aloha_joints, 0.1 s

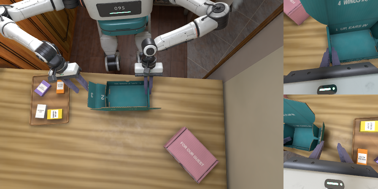R joints 115 64 -100 116 -82 71 -119, 485 -220 85, 37 26 -89, -8 -95 -31, 58. L joints 116 34 -110 118 -107 70 -96, 512 105 38, 54 -4 -84, -7 -100 0, 9. Torso joints 207. Base. Camera 736 45 983, -22 3 -98, 9 100 1
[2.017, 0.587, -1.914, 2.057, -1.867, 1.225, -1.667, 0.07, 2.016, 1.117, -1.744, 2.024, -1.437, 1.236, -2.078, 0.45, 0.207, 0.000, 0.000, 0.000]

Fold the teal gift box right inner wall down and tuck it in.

[2.016, 0.589, -1.914, 2.059, -1.869, 1.223, -1.665, 0.00, 1.973, 1.135, -1.720, 2.127, -1.530, 1.075, -1.915, 0.45, 0.207, 0.000, 0.000, 0.000]
